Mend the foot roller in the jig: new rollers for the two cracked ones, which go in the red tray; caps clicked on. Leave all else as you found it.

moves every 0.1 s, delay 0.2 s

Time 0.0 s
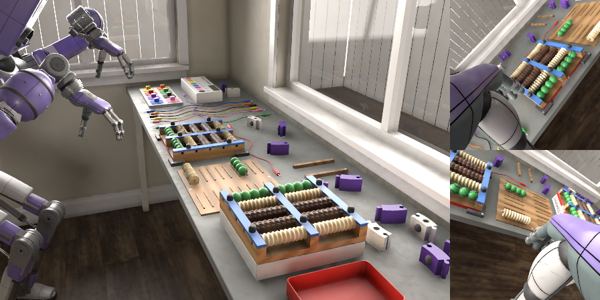C523 R408617550500600500600500493096t515488623i521606624m504606625r487607622e344602496 L398595640500600500400500507096t515512623i521394624m504394625r487393622e361570713

hold
R500498500 L500498500
R500494500e500495501 L500494500e504501498
R499488500e499490501 L499488500e506500497
R499483500e498484501 L499484500e505496497
R500479500e499482502 L499480500e504491496
R500474500e499478503 L500475500500500499500e504487495
R500473500500500499500e499476502 L500472500e503485495
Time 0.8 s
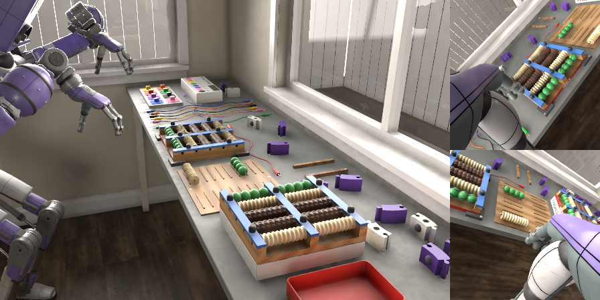C523 R407610550500600500600500493096t515488623i521606624m504606625r487607622e344597496 L397588640500600500400500507096t515512623i521394624m504394625r487393622e363568712

R500477500e499479501 L500476500e502485496
R500481500e499482502 L500480500e501487497
R500481500e499481502 L500482500e501486497
R500480500e498480501 L500481500e500485498
R500481500e499480501 L500481500e501484498
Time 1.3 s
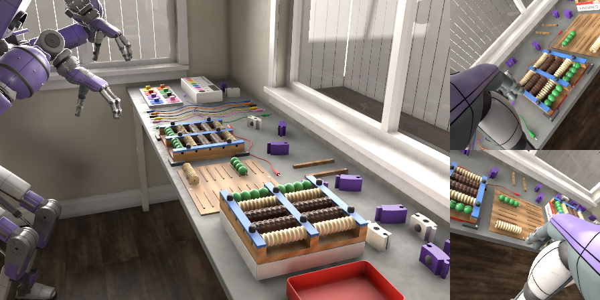C523 R407599550501600500600499493096t515488623i521606624m504606625r487607622e343586497 L397577640501600500400501507096t515512623i521394624m504394625r487393622e364561710

R500482500e499481501 L500481500e500485498
R500482500e499482501 L500482500e500486498
R500482500e499483502 L500482500e501487497
R500479500e499480502 L500479500e501484497
R500477500e499477502 L500477500e500482497
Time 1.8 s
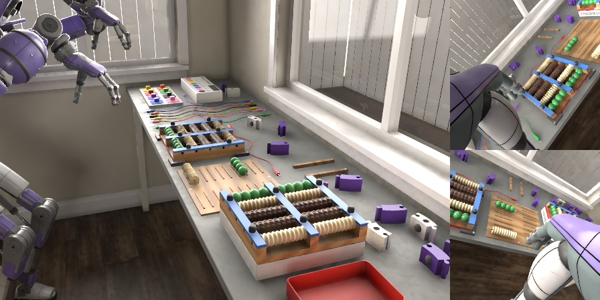C523 R407588550501600500600499493096t515488623i521606624m504606625r487607622e343576498 L397567640501600500400501507096t515512623i521394624m504394625r487393622e364553709

R500478500e498477501 L500478500e499482498
R500481500e498479501 L500481500e499483498
R500480500e498479501 L500480500e499483498
R500481500e498480501 L500481500e499484498
R500480500e497480501 L500481500e499485498
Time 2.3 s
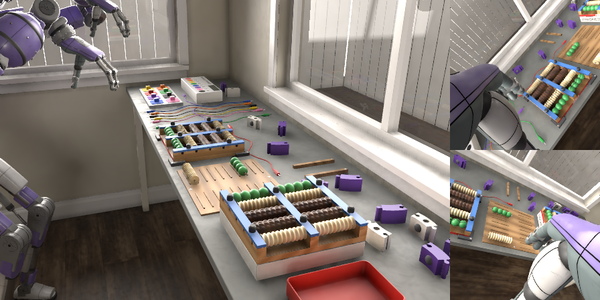C523 R407579550501600500600499493096t515488623i521606624m504606625r487607622e342565499 L397557640501600500400501507096t515512623i521394624m504394625r487393622e364544708

R500479500e497478501 L500480500e499484498
R500480500e496478501 L500480500e498483498
R500480500e496478501 L500480500e498483498
R500480500e496477502 L500480500e498484497
R500484500e495478502 L501484500e497486497
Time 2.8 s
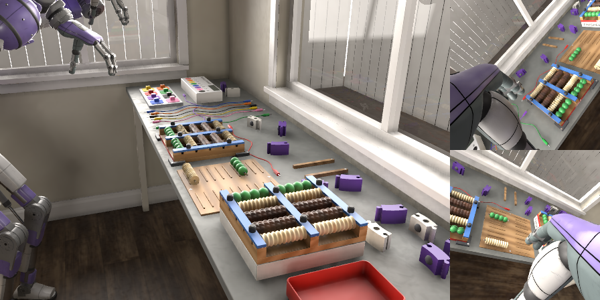C523 R407567550501600500600499493096t515488623i521606624m504606625r487607622e340554499 L397545640501600500400501507096t515512623i521394624m504394625r487393622e363535707

R501489500e493480501 L501488500e496488499
R501495500500500501500e495487501 L501494500500500501500e498495498
R500501500 L501501500e501503497
hold
R500499500
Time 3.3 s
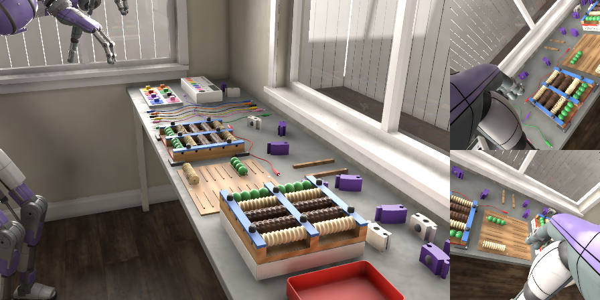C523 R407562550500600500600500493096t515488623i521606624m504606625r487607622e338546500 L397540640500600500400500507096t515512623i521394624m504394625r487393622e362532705

hold
hold
R500499500 B501499501
B506497504
B514492509
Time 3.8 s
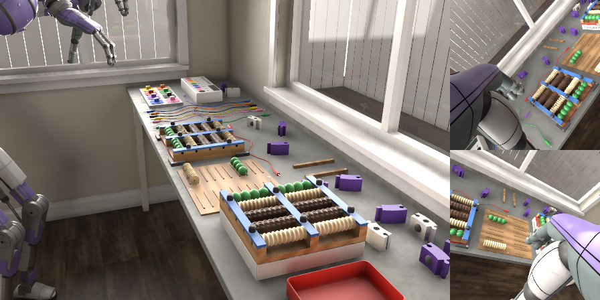C523 R407563550500600500600500493096t515488623i521606624m504606625r487607622e338546500 L398541640500600500400500507096t515512623i521394624m504394625r487393622e362532705

B524487515
B533482520
R503501498 B540478525
B547475530
B552472533
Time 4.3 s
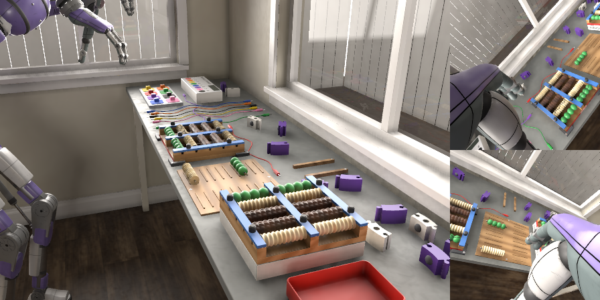C523 R420563549500600500600500498096t515488623i521606624m504606625r487607622e357546495 L406541639500600500400500503096t515512623i521394624m504394625r487393622e369532702

B558469537
B561467538
B563467539
B566466541
B564467540
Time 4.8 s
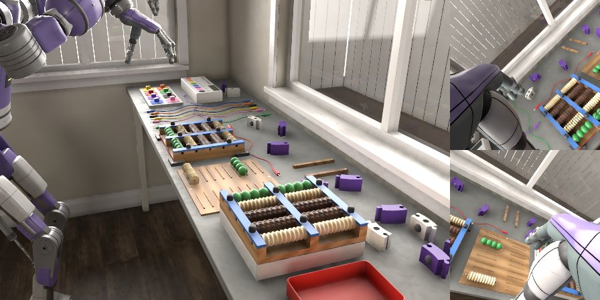C523 R455563550500600500599500510096t515488623i521606624m504606625r487607622e400546489 L430541638500600500400500490096t515512623i521394624m504394625r487393622e386532695

B562468540
B560469538
B555471535
B550473531
B543477527
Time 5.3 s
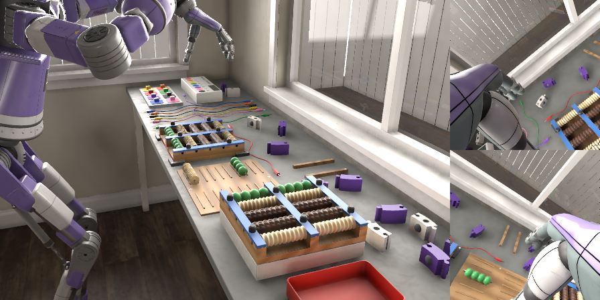C523 R494563557500600500597500524096t515488623i521606624m504606625r487607622e447546489 L457541640500600500403500476096t515512623i521394624m504394625r487393622e404532691

B535481523
B528485518
B520489513
B511494507
hold
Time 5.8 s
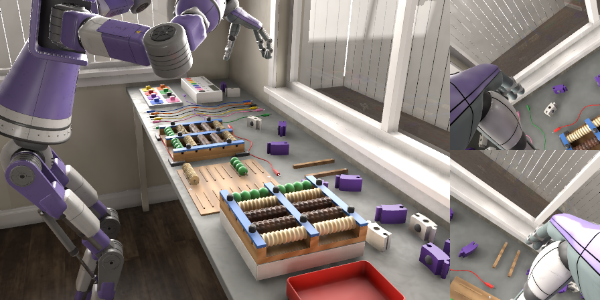C523 R517563564500600500595500532096t515488623i521606624m504606625r487607622e473546491 L472541644500600500405500468096t515512623i521394624m504394625r487393622e415532690

hold
hold
hold
hold
hold
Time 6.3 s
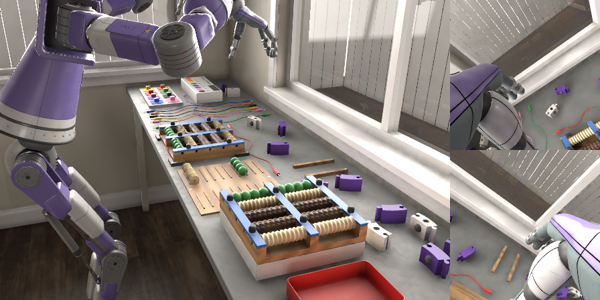C523 R518562565500600500594500533096t515488623i521606624m504606625r487607622e474546492 L473540644500600500406500467096t515512623i521394624m504394625r487393622e415532690

hold
hold
hold
R499502502501499501500
R496504507503498503500
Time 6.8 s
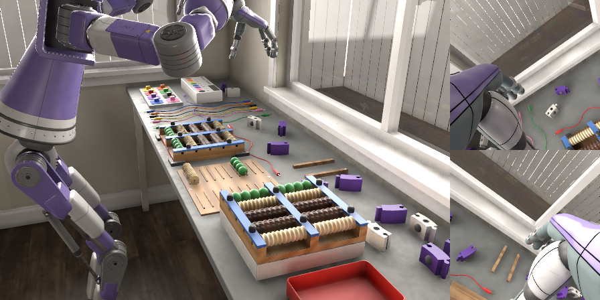C523 R518563565500600500594500533096t515488623i521606624m504606625r487607622e474546492 L473541644500600500406500467096t515512623i521394624m504394625r487393622e415532690

R492507511506497505500
R488509516508495507500e498503498
R485510520511494509500e498503497
R481510524514494511500e497504496
R477511527517494514500e497507497
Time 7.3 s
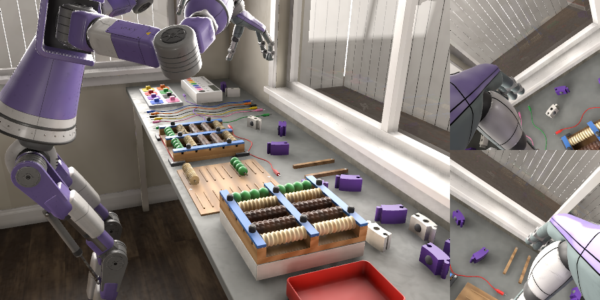C523 R514566570492599509592504539096t515488623i521606624m504606625r487607622e473548491 L473540644500600500406500467096t515512623i521394624m504394625r487393622e415532690

R473507530519494517500e496507496
R469505533522494520500e496509496
R467499533525496523500e495510495
R467493533528498526500e494511495
R470485530529501529500e493511494
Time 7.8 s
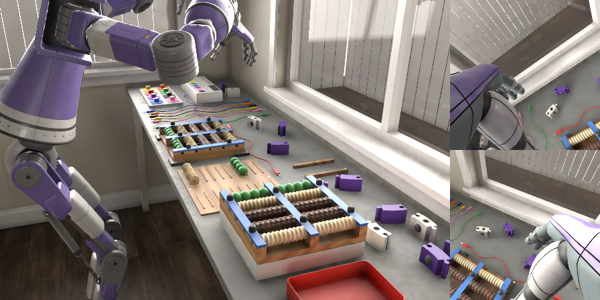C523 R499569587462585537585515551096t515488623i521606624m504606625r487607622e472552489 L473541644500600500406500467096t515512623i521394624m504394625r487393622e415532690

R475478527530504533500e493511494
R484473523531508536500e492512494
R495468518532512540500e491512493
R509467511531515543500e491512493
R521471504528517546500e492511494
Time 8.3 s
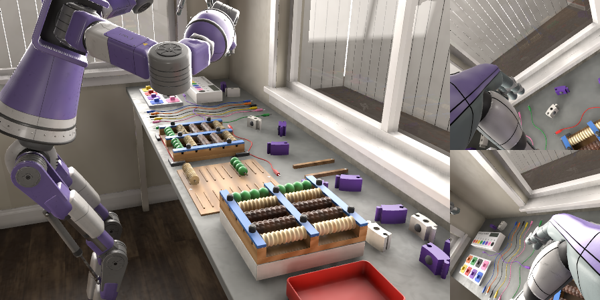C523 R486556602434525571575532558096t515488623i521606624m504606625r487607622e468557486 L473540644500600500406500467096t515512623i521394624m504394625r487393622e415532690

R529474499524517548500e494507495
R532477496521515551500e496503497
R533483494519513553500e498500498
R535492493517511554500e500499499
R538504492515511554500e500499499
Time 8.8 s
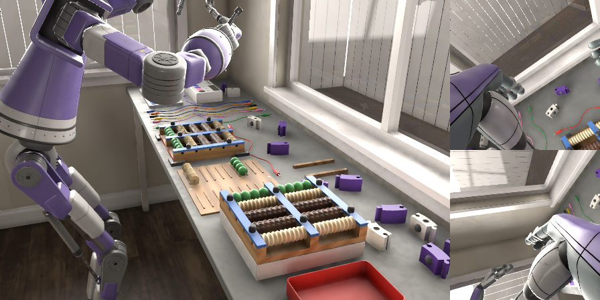C523 R500539603472446579550563560096t515488623i521606624m504606625r487607622e466560484 L473540644500600500406500467096t515512623i521394624m504394625r487393622e415532690

R539515490514512556500
R536526489512513557500
R531539489510513557500e500498499
R524547489508513556500e500499500
R515555489506513556500e500500499
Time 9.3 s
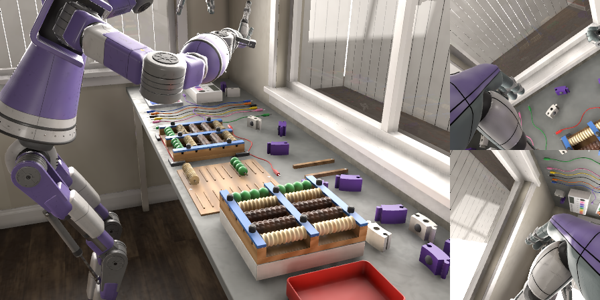C523 R521545598550440562495569572096t515488623i521606624m504606625r487607622e466559484 L473541644500600500406500467096t515512623i521394624m504394625r487393622e415532690

R504557489505512554500
R494558489503512552500
R485557489501512551500
R476555489499511549500
R469550490498511547500
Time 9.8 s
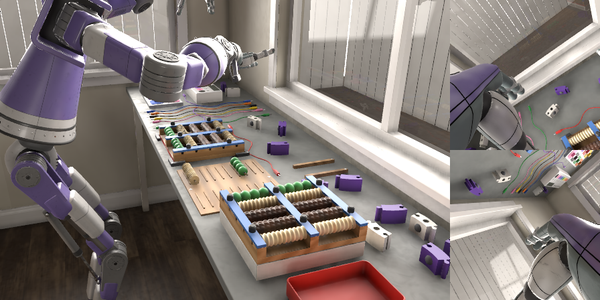C523 R527577591590509542458538582096t515488623i521606624m504606625r487607622e466558484 L473540644500600500406500467096t515512623i521394624m504394625r487393622e415532690

R463544490497510544500
R458539490496509542500
R458531490496508538500
R458524491495507535500
R459518492494505532500
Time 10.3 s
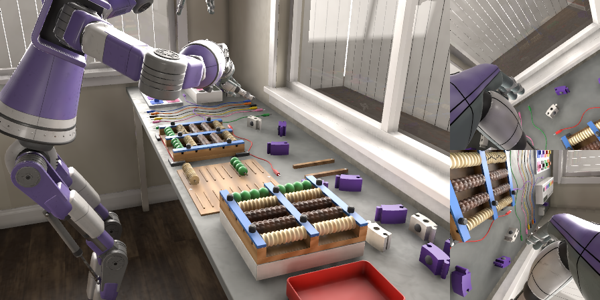C523 R508603585562574525456507590096t515488623i521606624m504606625r487607622e466558483 L473541644500600500406500467096t515512623i521394624m504394625r487393622e415532690

R462512493495504529500
R466508493495504525500e501498500
R470505493495503521500e501497500
R474503494496502518500e500499500
R479501495497502515500e500499500
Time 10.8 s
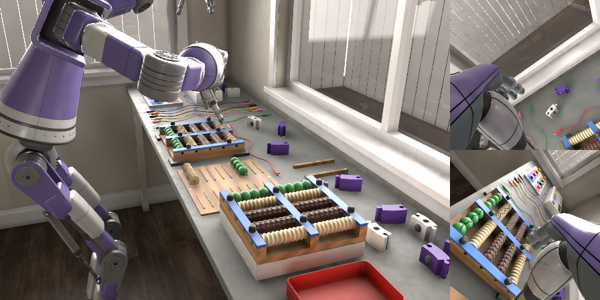C523 R486611580518598512464495593096t515488623i521606624m504606625r487607622e466558483 L473541644500600500406500467096t515512623i521394624m504394625r487393622e415532690

R485501497497501511500
R491500498498500507500
R496500499
hold
R500500500
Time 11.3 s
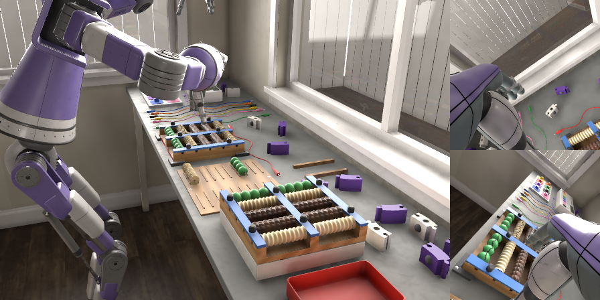C523 R477612578498600507467493594096t515488623i521606624m504606625r487607622e466558483 L473541644500600500406500467096t515512623i521394624m504394625r487393622e415532690

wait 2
Rm500499500
Ri498500500m500485500r500492501
Ri496500500m500453485r500462496
Ri495500500m501445465r502437471
Rm502458453r502446450
Ri498500500m502482464r503472454
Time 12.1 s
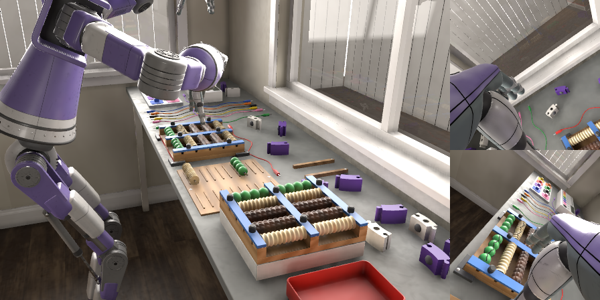C523 R477612578498600507467493594086t515488623i518605624m504573619r487581621e466558483 L473541644500600500406500467096t515512623i521394624m504394625r487393622e415532690

Rr501495473
hold
Rr500501495
R499501501t500505501i500495501 L500506498500503500500t500496501i500505501m500505500r500505500e496500502
R497503503t500511501i500489501 L500516496500509500500e488503507
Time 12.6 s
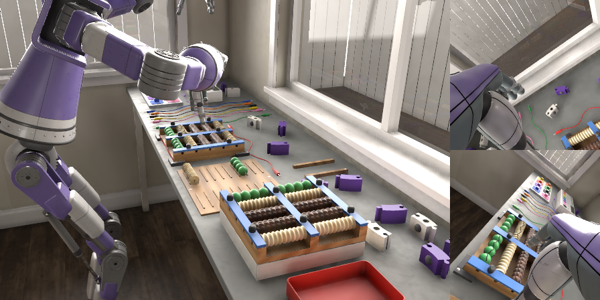C523 R477612578498600507467493594072t515488623i516605624m506543575r490540568e466558483 L473541644500600500406500467096t515512623i521394624m504394625r487393622e415532690

R495505505t500512501i500489501 L500525494500514500500i500505501m500505500r500505500e485509509
R495506506t500511499i500488496 L500531492500517500500t500493500i500506500m500505500r500505500e486517509
R495506506t500511494i500487488 L501534490500519500500t500494500m500505500r500505500e488521507
R495506506500501501500t500512486i500486483 L501534490500519500500t500494500i500504500m500505500r500505500
R494508507t501511484i501489487 L501533491499519500500t500495500i500505500m500505500r500505500
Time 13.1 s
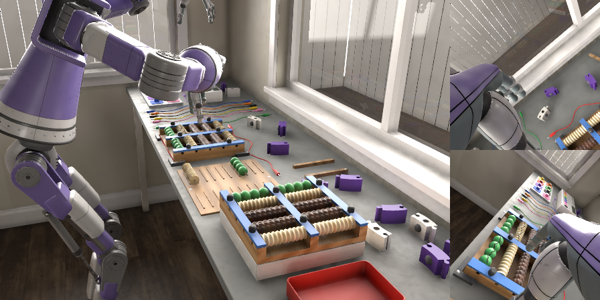C523 R475614580498600507467493594049t515502624i516589623m506543575r490540566e466559485 L473551641500600500401500487088t515505624i521403626m504401625r488401622e409538693

R493511508t501509488i501490494 L500535491499519500500t500494500i500505500m500505500r500505500e489526503
R492512509t501511494i501491498 L500534491500519499500t500494500i500504500m500505500r500505500e490524502
R492513509t499504500i500497499m500500499 L501535491500519499500t500494500i500505500m500505500r500505500
R492514508t500512497i502488496m500500497r500500498 L501535491500519500500t500494500i500505500m500505500r500505500
R494514507t500502499i500499500m500500499r500501500 L501534491500519500500t500495500i500505500m500505500r500505500
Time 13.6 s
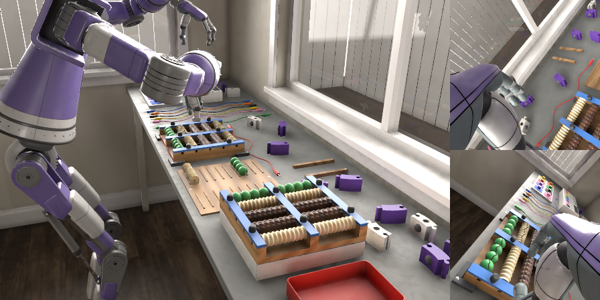C523 R471619584497600507468493594021t517521607i517570607m506543575r490540566e467563488 L474571636500600500403500525070t515495624i521411625m504409625r488409622e404549695

R496514505t501501499i500500501m500500501r500500501 L501533491500519500500t500495500i500505500m500505500r500505500
R497515504t501499501i500503502r500500501 L500534490499519500500t500495500i500505500m500505500r500505500
R497516503t501507498i502492497m500500499r500500498 L500535490499519500500t500495500i500505500m500505500r500505500
R497516503t500501500i500501500m500501500r500500499 L501534491500519500500t500496500i500505500m500505500r500505500
R498514502m500500501r500500501 L501534491500519500500t500496500i500505500m500505500r500505500
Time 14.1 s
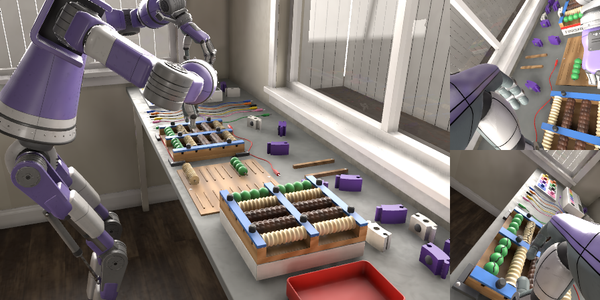C523 R469626586497600507468493594016t517525606i518568607m506543574r490540566e467567490 L474587631500600500415500553056t515488624i521418625m504416625r488416622e401558694

R499511502m500500501 L501534491500518500500t500496500i500505500m500505500r500505500
R500509501r500500501 L500534490500519500500i500505500m500505500r500505500
R500507500 L500534490500519500500t500496500i500505500m500505500r500505500e506512493
R500506500 L501535491500519500500i500505500m500505500r500505500
R499506500 L501536491500519500500t500496500i500505500m500505500r500505500
